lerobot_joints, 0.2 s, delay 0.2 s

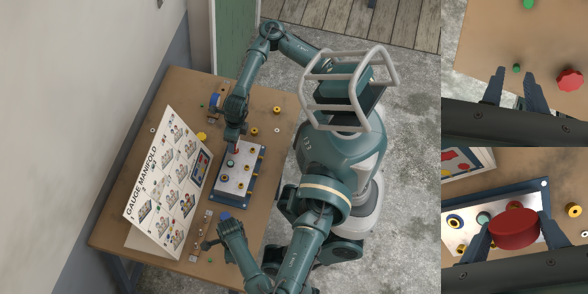R joints 92 28 -97 113 -91 83 -95, 377 -58 106, 0 1 -100, 1 -100 -1, 65. L joints 101 87 -125 136 -100 76 -115, 256 320 38, -11 -3 -99, 26 -97 0, 28. Torso joints 385. Base. Camera 80 984 1784, 17 -51 -85, -95 -30 -1
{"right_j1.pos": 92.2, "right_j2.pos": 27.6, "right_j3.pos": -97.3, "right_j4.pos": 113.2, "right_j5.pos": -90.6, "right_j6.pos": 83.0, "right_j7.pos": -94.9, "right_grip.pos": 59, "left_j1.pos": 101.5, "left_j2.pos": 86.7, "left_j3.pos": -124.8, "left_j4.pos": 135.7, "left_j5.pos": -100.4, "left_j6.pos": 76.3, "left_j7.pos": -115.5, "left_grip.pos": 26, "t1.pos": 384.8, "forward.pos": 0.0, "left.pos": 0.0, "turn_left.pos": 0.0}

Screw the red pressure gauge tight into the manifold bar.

{"right_j1.pos": 91.8, "right_j2.pos": 27.2, "right_j3.pos": -97.0, "right_j4.pos": 113.0, "right_j5.pos": -91.1, "right_j6.pos": 83.8, "right_j7.pos": -49.8, "right_grip.pos": 50, "left_j1.pos": 101.6, "left_j2.pos": 86.7, "left_j3.pos": -124.9, "left_j4.pos": 135.7, "left_j5.pos": -100.3, "left_j6.pos": 76.3, "left_j7.pos": -115.6, "left_grip.pos": 26, "t1.pos": 384.7, "forward.pos": 0.0, "left.pos": 0.0, "turn_left.pos": 0.0}
